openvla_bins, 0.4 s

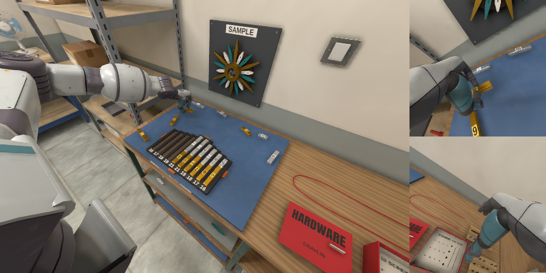R 606 206 217, 0 71 70, 63 -55 56, 119, tips 21 -14 152, 30 130 154, 6 130 155. L -112 -166 956, 4 62 78, -39 73 -56, 4, tips 24 -40 133, 27 -75 135, 9 -54 82. Base. Head 39 44. Camera 619, 0 -72 -70

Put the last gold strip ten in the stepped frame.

128 128 128 128 128 128 255 128 128 128 128 128 128 128 128 128 124 157 96 127 171 170 0 128 128 128 128 128 128 128 127 127 128 128 128 128 128
